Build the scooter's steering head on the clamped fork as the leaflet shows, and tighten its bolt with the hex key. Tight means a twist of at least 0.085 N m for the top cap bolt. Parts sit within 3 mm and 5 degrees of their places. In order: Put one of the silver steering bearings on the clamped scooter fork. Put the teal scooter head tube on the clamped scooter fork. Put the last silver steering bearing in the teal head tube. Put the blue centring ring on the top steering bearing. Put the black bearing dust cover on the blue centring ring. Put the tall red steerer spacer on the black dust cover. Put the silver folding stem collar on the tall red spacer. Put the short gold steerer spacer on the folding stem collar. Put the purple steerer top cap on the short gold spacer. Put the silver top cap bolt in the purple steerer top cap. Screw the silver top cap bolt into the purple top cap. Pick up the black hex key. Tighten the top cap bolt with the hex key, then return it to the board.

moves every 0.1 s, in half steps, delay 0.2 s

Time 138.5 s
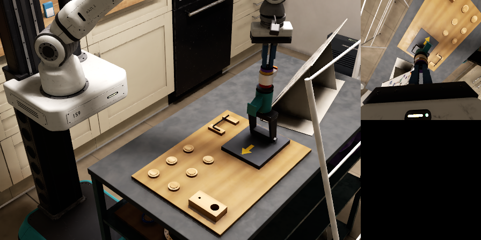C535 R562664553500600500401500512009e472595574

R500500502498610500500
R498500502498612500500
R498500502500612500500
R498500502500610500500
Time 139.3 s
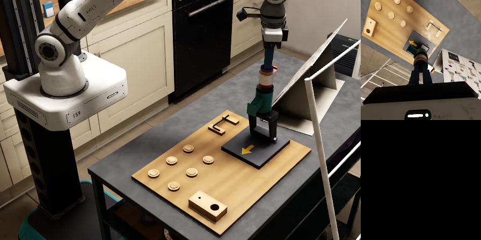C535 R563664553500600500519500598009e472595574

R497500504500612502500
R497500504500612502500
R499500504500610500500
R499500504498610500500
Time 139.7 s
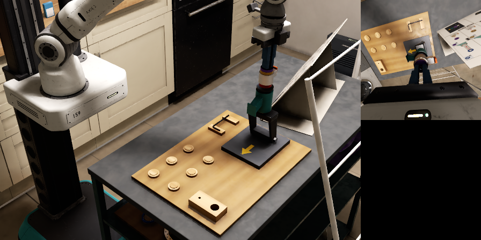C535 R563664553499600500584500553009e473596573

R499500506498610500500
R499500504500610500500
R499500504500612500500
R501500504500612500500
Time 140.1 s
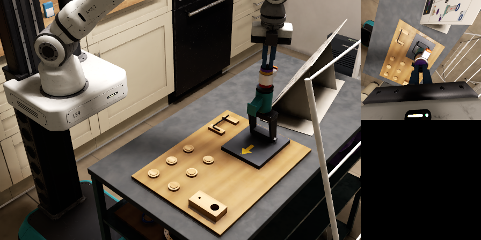C535 R562664553499600500597501475009e473596573

R501500504500610500500
R501500504500610498500
R501500504498594498500
R501500504500552500500
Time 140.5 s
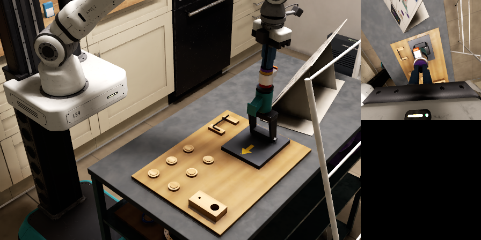C535 R562665553499600501548501412009e473596573

R501500504500516500500
hold
hold
R500500502500500500500
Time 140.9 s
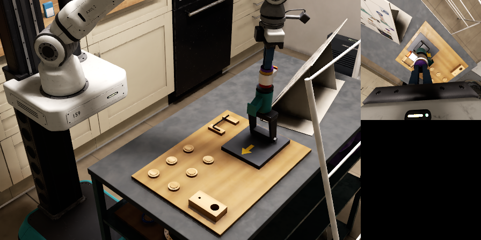C535 R562665553499600501506501400009e472596573

hold
hold
hold
R500500500500500500500
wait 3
R500500500500500500509
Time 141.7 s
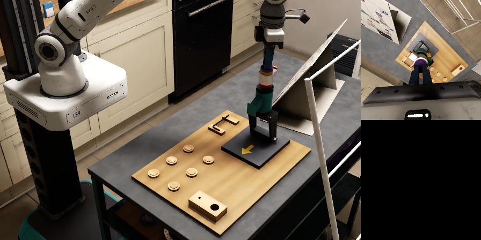C535 R562665553499600500505500400009e472596573

hold
hold
hold
R500498502500494500500
R500498502502456500500
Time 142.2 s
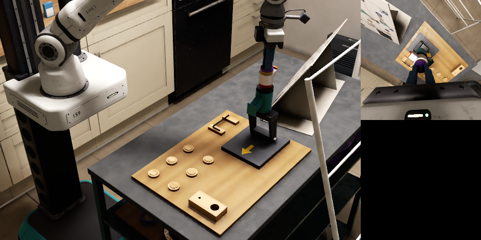C535 R562665553499600500505500400018e472596573

R500500502502414500500
R500500502502394500500
R500500502502390500500
R500498500502388500500
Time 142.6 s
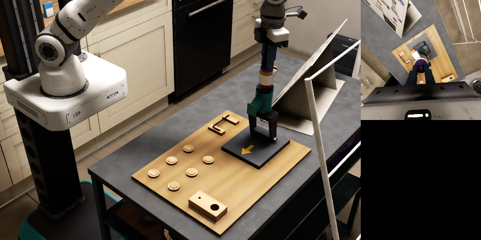C535 R562665553499600501545501411018e473596573

R500500500502388500500
R500500500502390500500
R500500500502390500500
R498498500502390500500
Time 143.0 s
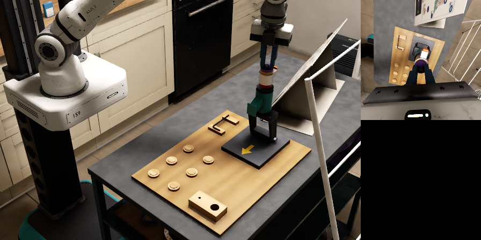C535 R562665554499600500596501472018e473596573

R498498500502390500500
R500498500502388500500
R500500500502388500500
R500500500502390500500
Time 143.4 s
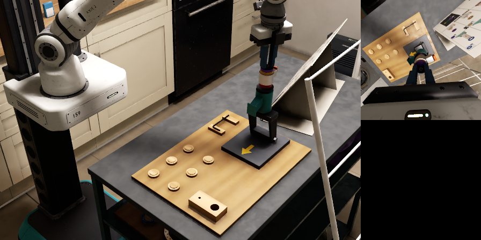C535 R562664553499600500586501551018e473596573

R500500500502390500500
R500500500502390500500
R500500500502390500500
R500498500502388500500
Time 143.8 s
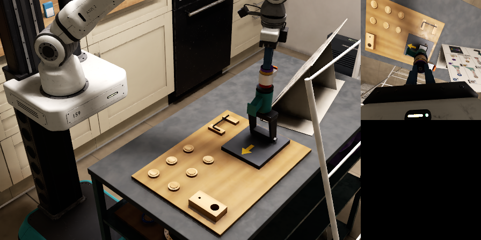C535 R562664553499600500532500595018e473596573

R498498500500388498500
R500500500500390498500
R500498502502390500500
R500498500502390500500
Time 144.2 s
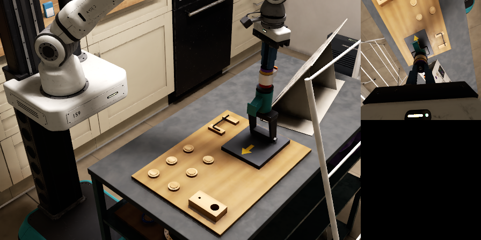C535 R562664553500600500444500583018e472596574

R500500500502390500500
R498500500500388500500
R500500500500388500500
R500500500502390500500
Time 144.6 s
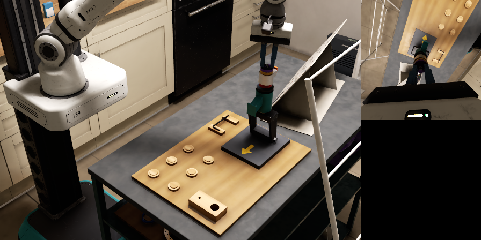C535 R562664553499600500401499516018e472595573

R500498500502390500500
R500498500502390500500
R500498502502394498500
R500500502502430500500
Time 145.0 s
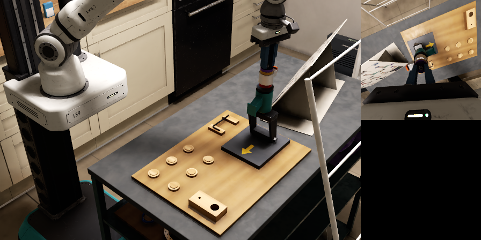C535 R562664553499600500421500439018e472596573

R498500500500472500500
hold
R500500500500500500490
hold
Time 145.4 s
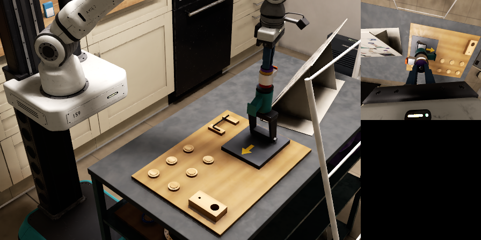C535 R562664554499600501453500412018e472596573

R500500500
hold
R500498502500500500496
hold
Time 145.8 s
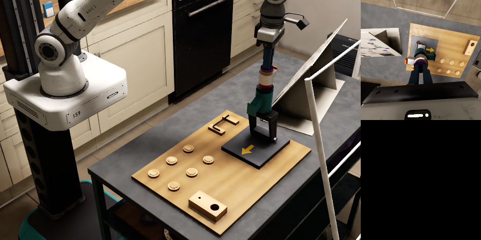C535 R562664553499600501453500412009e472596573

R500498502500506500500
R500498502500542500500
R500500502498584500500
R500500502498606500500
R500500502498610500500
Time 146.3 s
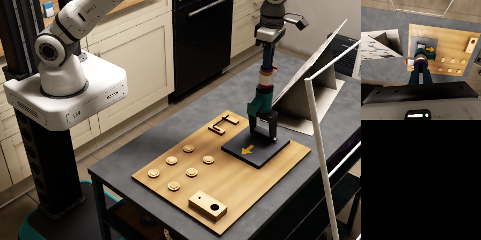C535 R562664553499600501442500418009e472596573

R500500502498610500500
R500500502498610500500
R500500502500610500500
R500500502500610500500
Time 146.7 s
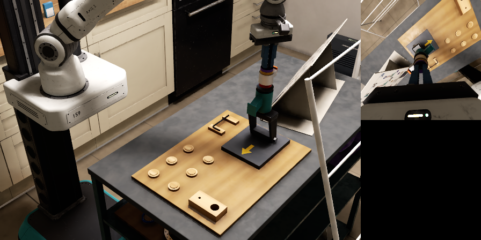C535 R562664553500600500401500484009e472595574

R500500502498612500500
R500500502498612500500
R500500502498610500500
R500500502500610500500
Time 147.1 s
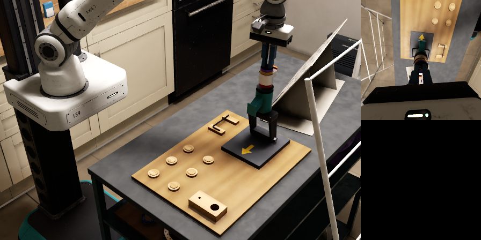C535 R562664553500600500421500561009e472595574

R500500502500610500500
R498500502500610500500
R497500504498612500500
R497500504498612500500
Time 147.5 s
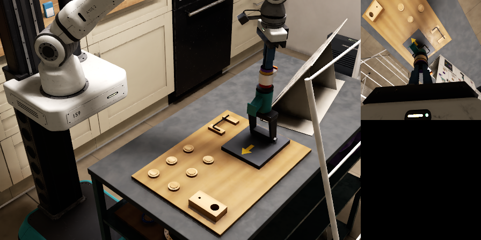C535 R563664553499600500490500600009e473596573

R499500504500610500500
R499500504500610500500
R499500504500610500500
R499500504500610500500
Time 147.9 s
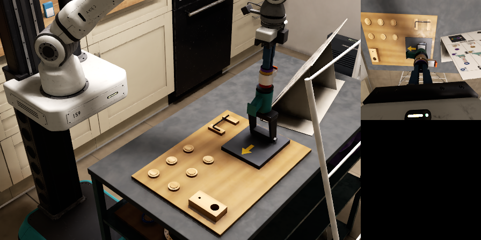C535 R563664553499600500566500575009e472596573

R499500504500612500500
R499500504500612500500
R499500504500610500500
R499500504498610502500
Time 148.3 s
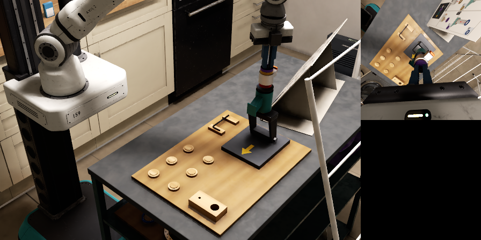C535 R562664553499600501600501503009e473596573

R499500504498610502500
R499500504500610500500
R499500504500612498500
R499500504498606500500
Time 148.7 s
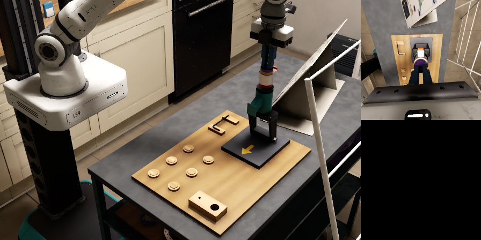C535 R562665553499600500571501430009e473596573

R499500504498570500500
R499500504500528500500
hold
hold
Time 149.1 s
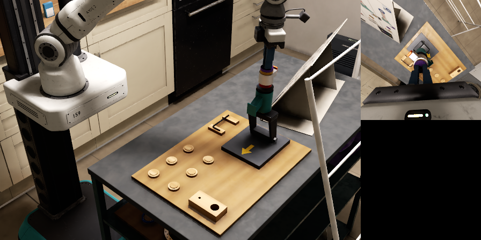C535 R562665553499600500509500400009e472595573

R500500502500500500500
hold
hold
hold
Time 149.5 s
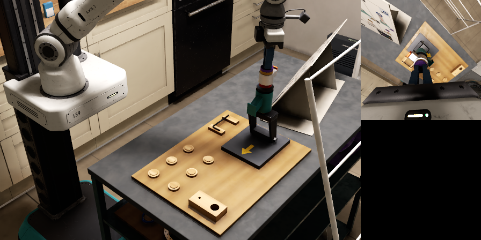C535 R562665553500600500505500400009e472595573

R500500500500500500500
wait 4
R500500500500500500510
R500500500500500500508
hold
hold
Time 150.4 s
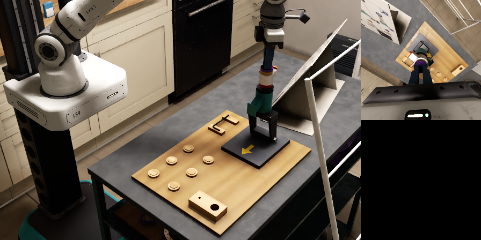C535 R562665553499600500505500400013e472596573

R500498502502472500500
R500498502502428500500
R500500502502400500500
R500500502500392500500
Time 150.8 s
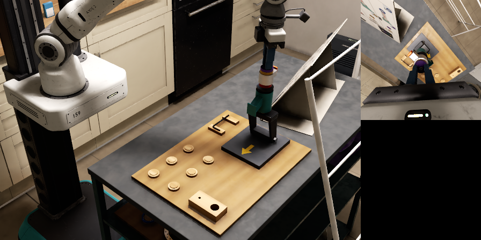C535 R563664553499600501520501402017e473596573

R500500502500390500500
R498500500502388500500
R498500500502388500500
R500500500502390500500
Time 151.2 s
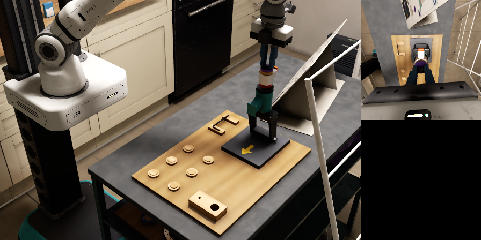C535 R563665554499600500578501437017e473596574

R500498500502390500500
R500498500502388500500
R500500500500388500500
R500500500500390500500
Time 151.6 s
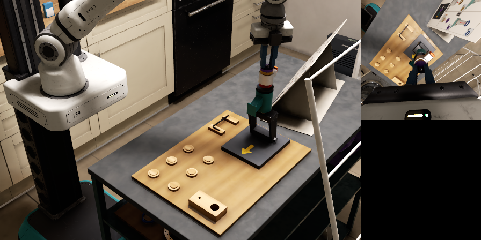C535 R562665554499600500597501524017e473596573

R500500500502390500500
R500500500502390500500
R498500500502390500500
R500498500500388500500
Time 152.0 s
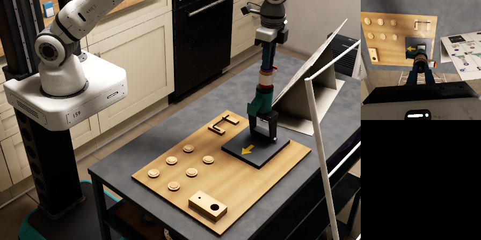C535 R563665553499600500548500587017e473596574

R500498500500388500500
R500500500502390500500
R500500500502390500500
R500500500502390498500
